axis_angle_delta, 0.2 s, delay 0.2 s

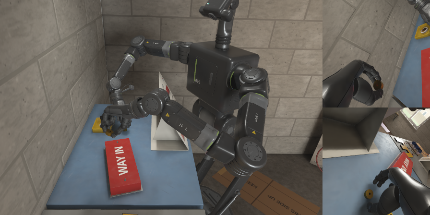R 363 -281 44, 5 -1 -100, -10 99 -1, 47, tips 15 15 125, 24 77 125, 6 77 125, -10 40 66, -22 39 60. L 541 97 283, 44 -10 -89, -43 85 -31, 18, tips 15 -29 124, 24 -61 125, 6 -63 124, -10 -43 56, -22 -42 51. Base. Camera 707 760 750, -42 -77 -49, -88 47 3

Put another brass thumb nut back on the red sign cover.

right position: 0.2 0.1 -1.8; rotation: 0.11 0.99 -0.01 2.8; gripper: 3.7; thumb: 0.0 0.5 -0.1; index: 0.0 -0.3 0.0; middle: 0.1 -0.2 0.0; ring: 0.0 0.0 -0.1; little: 0.0 0.0 0.0
left position: 0.0 0.0 0.0; rotation: -1.00 -0.01 -0.02 0.1; gripper: 0.3; thumb: 0.2 -2.0 -0.7; index: -0.2 0.9 -0.3; middle: -0.1 1.0 -0.4; ring: 0.0 0.0 0.0; little: 0.1 0.0 0.1
base: 0.0 0.0 0.0
